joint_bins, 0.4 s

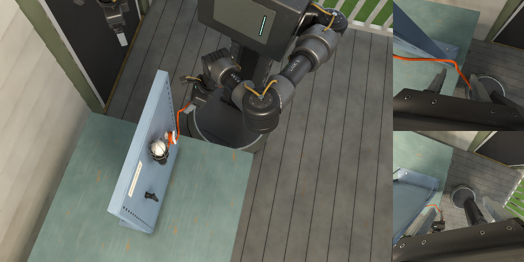R joints 156 35 -130 119 -73 49 -157, 400 -299 1355, -5 -2 -100, -68 -74 5, 110. L joints 97 -2 -106 126 -68 -31 145, 401 -48 1070, 34 -33 -88, -90 -39 -20, 55. Torso joints 875. Camera 861 269 2233, -31 -19 -93, -53 85 0

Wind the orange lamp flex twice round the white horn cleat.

128 128 128 128 128 128 129 255 136 142 128 136 133 133 121 127 128
